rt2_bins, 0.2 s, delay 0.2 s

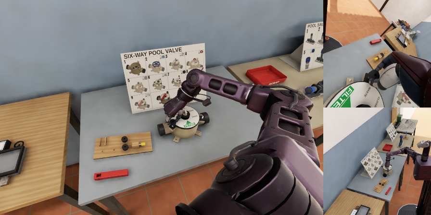R 392 -323 939, 0 0 -100, 17 99 0, 11, tips 13 23 104, 12 55 105, 5 38 52, -8 35 47, -18 35 43. Base. Camera 113 -51 1461, 53 -40 -75, -61 -79 0

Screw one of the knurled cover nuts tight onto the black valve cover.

0 128 128 125 128 128 128 255 128 128 128 128 128 128 128 128 128 128 128 128 128 128 128 128 128 128
